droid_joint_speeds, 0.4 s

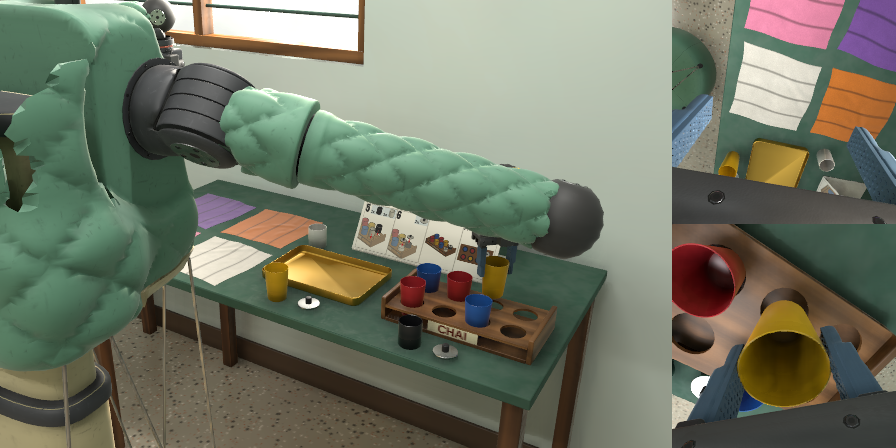R joints 49 70 -65 98 75 -78 -13, 699 -553 916, -1 0 -100, 64 -76 0, 58. L joints 89 66 -81 116 93 -97 -43, 679 359 1224, 0 0 -100, 100 -7 0, 110. Torso joints 824. Base. Camera -739 -871 1626, 82 42 -39, 45 -89 1

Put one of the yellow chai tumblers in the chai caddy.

[-0.03, -0.01, -0.01, -0.02, -0.02, 0.04, 0.00, 0.51, 0.00, 0.00, 0.00, 0.01, 0.00, 0.00, 0.00, 0.00, 0.000, 0.000, 0.000, 0.000]
